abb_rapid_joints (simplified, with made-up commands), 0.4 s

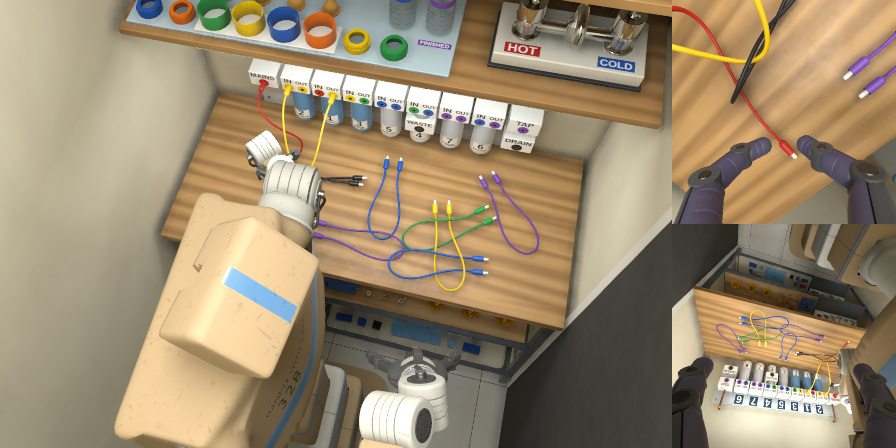R joints 119 11 -81 100 -65 33 4, 296 38 536, -10 48 -87, -98 -21 0, 126, tips 0 -74 146, 0 74 147. L joints -3 -8 115 114 27 -102 -5, -148 514 137, -5 10 -99, 70 -70 -11, 23, tips 0 20 146, 0 -19 146. Torso joints 753. Base. Camera 287 -233 1622, -15 41 -90, 97 23 -6
T_ROB_R: MoveAbsJ [118.8,11.2,-81.1,99.9,-65.5,32.5,4.5], v10, fine, tool0;
T_ROB_R: g_MoveTo 126.1;
T_ROB_R: Set_thumb [0.0,-74.5,146.1];
T_ROB_R: Set_index [0.0,73.7,146.7];
T_ROB_L: MoveAbsJ [-2.8,-7.8,114.9,113.7,26.6,-102.5,-5.4], v10, fine, tool0;
T_ROB_L: g_MoveTo 22.8;
T_ROB_L: Set_thumb [0.0,20.1,145.7];
T_ROB_L: Set_index [0.0,-19.2,146.2];
Set_torso [752.7];
Set_base [0.0,0.0,0.0];

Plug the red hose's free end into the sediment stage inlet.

T_ROB_R: MoveAbsJ [118.8,11.1,-81.2,99.7,-65.5,32.5,4.4], v10, fine, tool0;
T_ROB_R: Set_thumb [0.0,-74.4,146.1];
T_ROB_L: MoveAbsJ [-9.0,-3.7,116.6,96.2,35.0,-102.0,15.5], v200, fine, tool0;
T_ROB_L: g_MoveTo 22.7;
T_ROB_L: Set_thumb [0.0,20.3,145.6];
T_ROB_L: Set_index [0.0,-19.3,146.1];
